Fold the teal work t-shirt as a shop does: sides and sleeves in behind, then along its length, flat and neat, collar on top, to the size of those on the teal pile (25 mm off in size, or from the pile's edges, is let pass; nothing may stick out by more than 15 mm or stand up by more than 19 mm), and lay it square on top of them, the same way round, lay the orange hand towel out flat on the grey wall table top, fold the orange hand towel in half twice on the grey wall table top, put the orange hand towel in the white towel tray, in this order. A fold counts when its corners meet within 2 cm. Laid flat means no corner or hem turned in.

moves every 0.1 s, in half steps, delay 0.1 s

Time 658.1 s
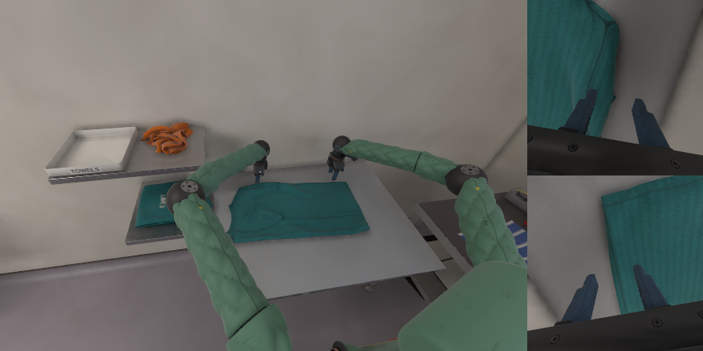C542 R599727498499600503512503401049e681645401 L494725490489599510489489599048e447640373

R501520498489500499500 L495516487470498508497
R502530496492500498500 L500526491481498507500
R504540497 L498536495492498503500
R501538498 L499536497
R499530497 L499530497
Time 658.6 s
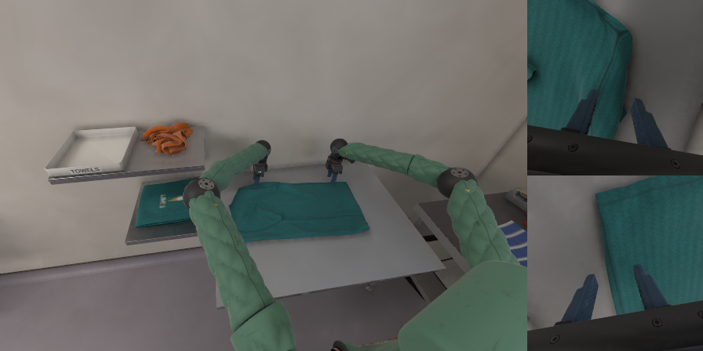C542 R599736498500600496512496401049e677650403 L493733488485599492487506599045e454644378

R500522496 L502522496
R502518496 L501514498
L501504498
hold
hold
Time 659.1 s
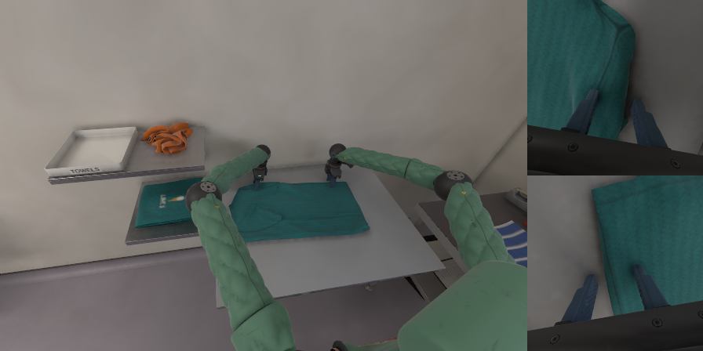C542 R599741498500600496512496401049e677653403 L493738489484599493487505599045e454647378

R499496497
R499496497500500500494 L501498498500500500495
hold
R501498498500500500487 L501498498500500500489
L500496500
R500496500500500500495 L500496500502500501494
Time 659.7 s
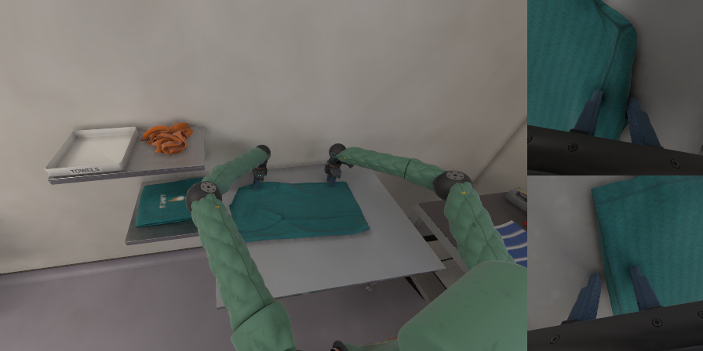C542 R599741498500600496512496401036e676653403 L493738489485599493487505599034e455647378

L500496500
R501496498502500501493 L500496500500500500495
R503498499 L500496500
R503498499500500500494 L500498500500500500494
L500498500
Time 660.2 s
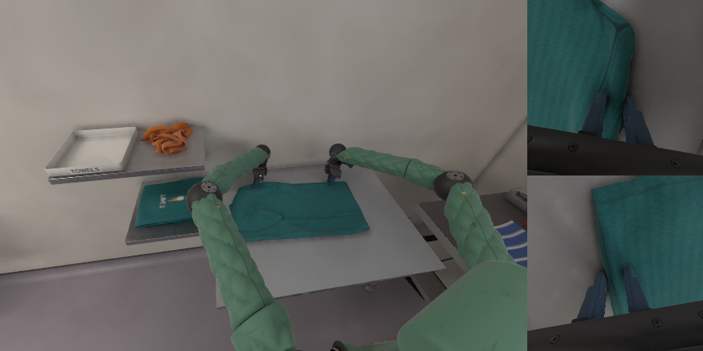C542 R599741498500600497512497401018e676653403 L493738489484599493487505599017e455647379

R500496500500500500494 L500498500500500500494
L500496500
R500498500500500500496 L500496500500500500497
Le528514515
R501498498500500500495 L500498500500500500495
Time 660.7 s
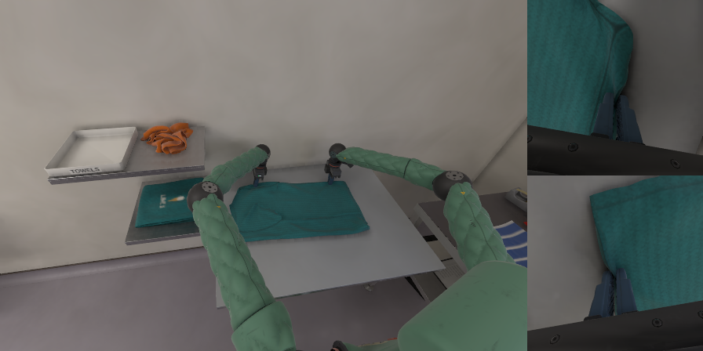C542 R598741498500600496512496401006e676653403 L493738490485599493487505599007e456647379

L501496498
R502498496
hold
hold
hold
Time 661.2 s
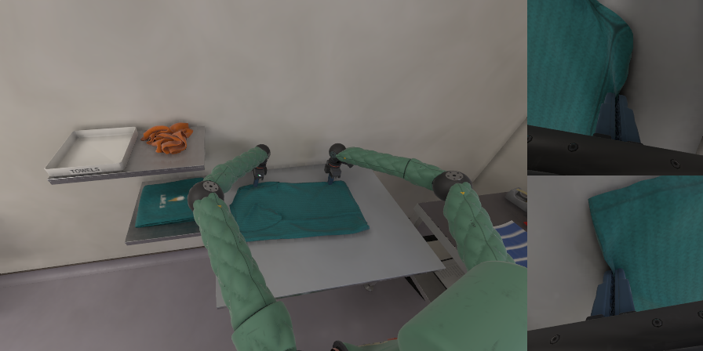C542 R598741498500600496512496401003e676653403 L493739490485599493487505599003e456647379

R501492494 L501492494
R502488490 L502486490
R502482486 L502478486
R502476481e490496502 L502470481501500498500
R503470479 L502464477502500496500
R504468478 L501462474
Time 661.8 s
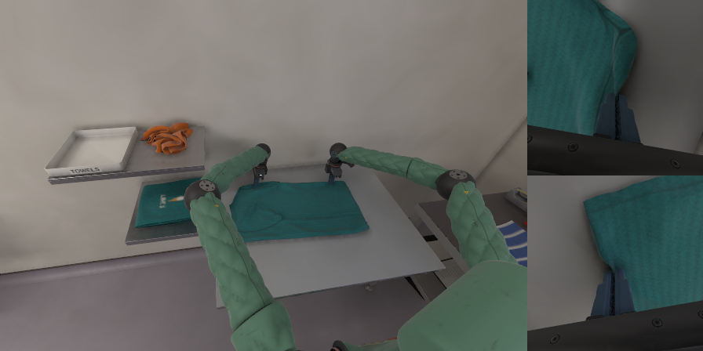C542 R599738495500600496512496401003e679649402 L493734487485599493487505599003e451643376

R503470479 L503466475499500497500
R502474481 L503470479499500497500
R502482486 L503478484
R502486490 L502484487
R503490495 L501490494
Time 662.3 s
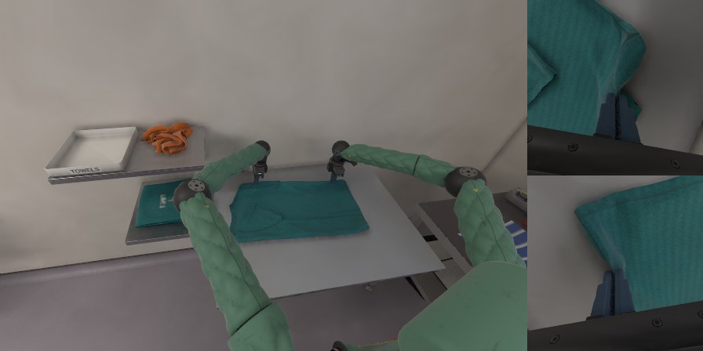C542 R599732491500600496512496401003e683646401 L494727482487599493488505599003e447640373

hold
hold
hold
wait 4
R501492494 L502490492501500498500e516506512
R503486488 L502484487
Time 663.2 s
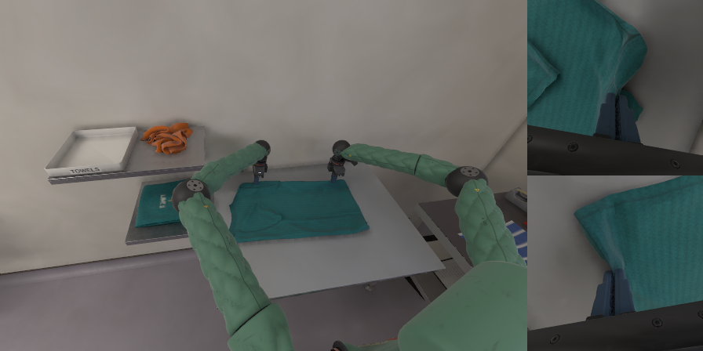C542 R599731491500600496512496401003e683645400 L494727482487599493487505599003e447639373

R504478482 L502476481501500498500
R505474476498500499500 L505472476
R506470469 L505468467499500497500
R506470463496500500500 L504468460500500496500
R507474457496500500500 L504474453500500496500
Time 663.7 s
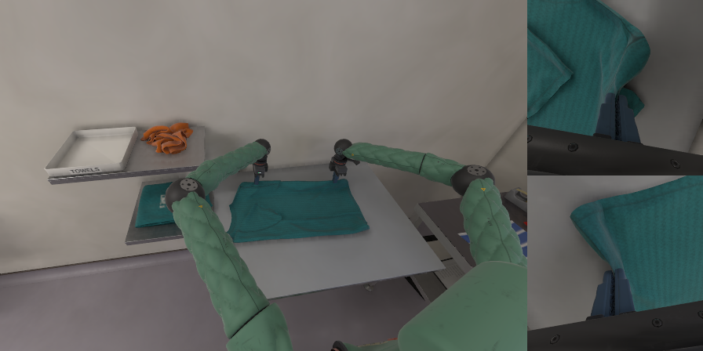C542 R600726485500600495512495401003e688641398 L494721476489599494488505599003e441635368

R506484454494500499500 L508482451498500495500e485500489
R508498455492500498500 L509500449495500496500
R509510458491500500500 L507512452495498496500
R508518460491500500500 L507522452494498495500
R505522461492500498500 L506526454494500495500
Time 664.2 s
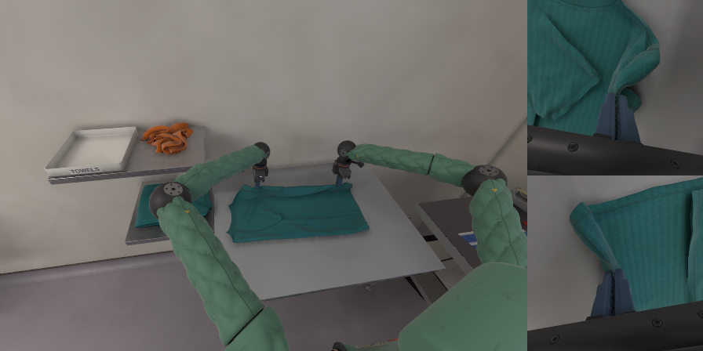C542 R602725474501599489512489401003e694641396 L496720463493599492487508599003e433635362

R505522461490500498500 L506528454492500494500e494524499
R505524461489500499500 L507528452492500494500e498520504
R505520467491500500500 L505524461492500494500e500522504
R506518474494500499500 L504520469493500497500e503528508
R503514479494500499500 L505516476495500497500e505526509
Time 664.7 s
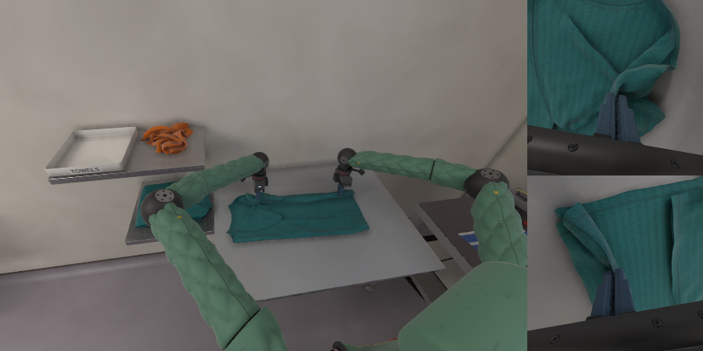C542 R603731465502598481512481402003e696644395 L497728453498599485488515598003e429638359

R503510484 L504510482496500498500e508518511
R502504490 L502504490
hold
hold
hold
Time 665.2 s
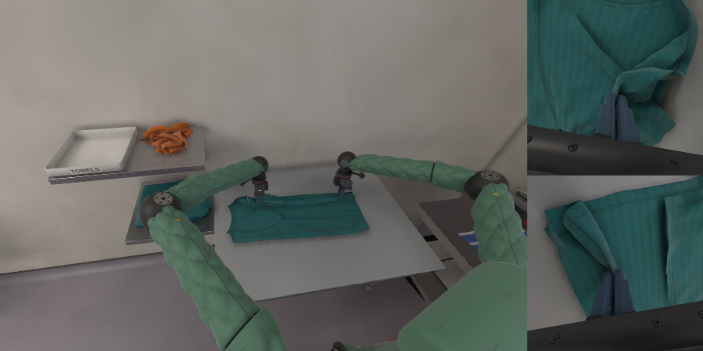C542 R604733463502598479512479403003e697645395 L498730450499598483488517598003e428639358

hold
R501498498
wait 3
R502500496 L502500496
R502504496 L500506496
R501510494 L501512494
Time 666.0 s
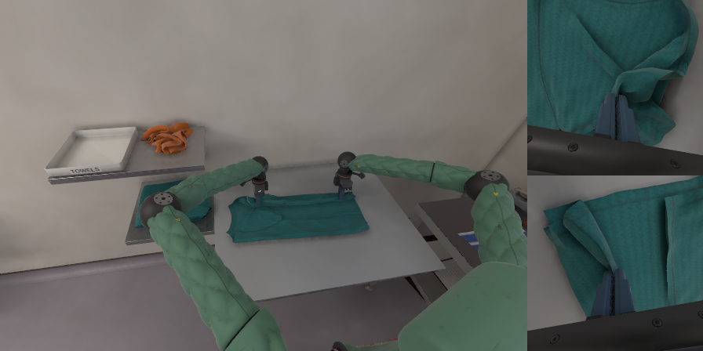C542 R604734463502598479512479403003e697646395 L498731450499598483488517598003e428639358

R501514494 L501516494
R501512494 L503514495
R502506496 L503508495
R502502496 L502502496
hold
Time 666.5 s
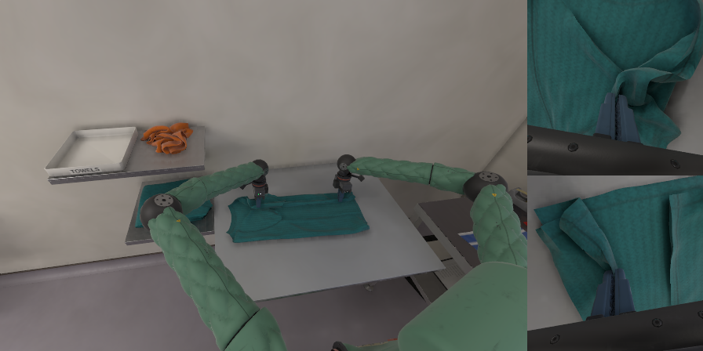C542 R603737462502598479512479403003e697647395 L498735449499598483488517598003e428641359

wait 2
L501496498500500500509
hold
R501496498500500500510 L501496498500500500510
R502496496500500500506 L502498496500500500504
hold
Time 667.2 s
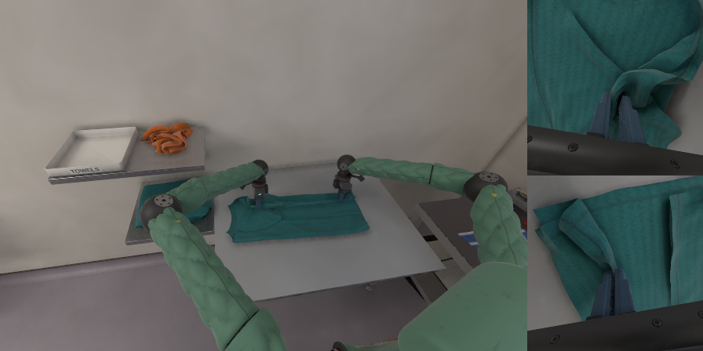C542 R603737462502598479512479403012e697647395 L498735449499598483488517598013e428641359

hold
hold
L501496498
R501498498500500500507 L501496498500500500508
hold
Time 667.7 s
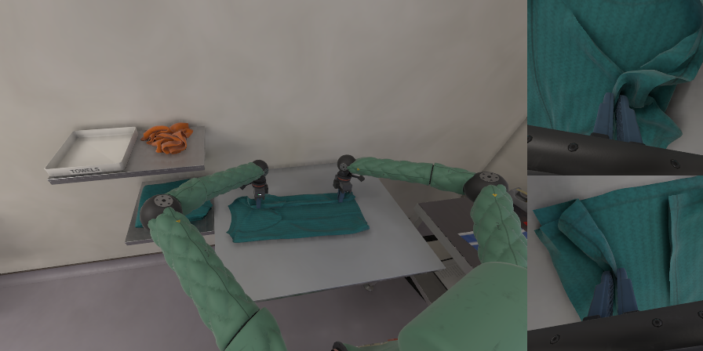C542 R604737462502598479512479403013e697647395 L498735449499598482488517598006e428641359

R502496496500500500507 L502496496500500500513
hold
R502496496
R502498496
R502498496
hold
R501496498500500500503 L499496497500500500503
